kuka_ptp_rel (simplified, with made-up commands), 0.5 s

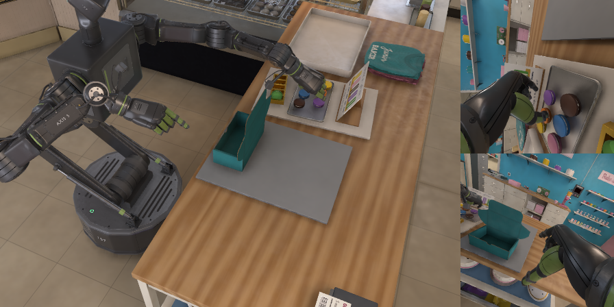R joints 130 78 -94 131 82 -63 64, 425 -226 229, 33 34 -88, 94 0 35, 72, tips 15 -12 123, 15 106 124, 6 43 74, -10 40 66, -21 39 60. L joints 86 22 -70 49 42 -61 -6, 754 270 68, 25 52 -82, -92 40 -3, 35, tips 15 -13 124, 15 -81 125, 6 -43 74, -9 -41 66, -21 -39 59. Torso joints 238. Base. Camera 923 -988 1114, -25 62 -75, 92 38 1

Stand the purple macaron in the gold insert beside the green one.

R: GRIP(71.4)
L: PTP_REL {A1 0.26, A2 -2.69, A3 -2.20, A4 -4.05, A5 -3.19, A6 2.74, A7 -3.23}
L: GRIP(35.1)
